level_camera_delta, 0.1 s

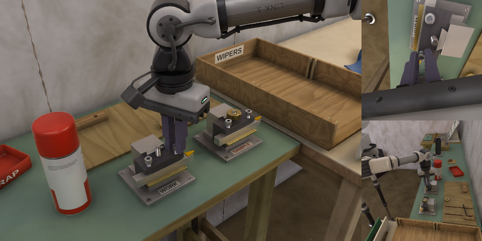R -18 380 505, 0 100 0, -86 0 51, 11. Base. Camera 1267, -1 55 84, 100 2 0

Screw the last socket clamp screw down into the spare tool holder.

R500500500500516500515 B500500500
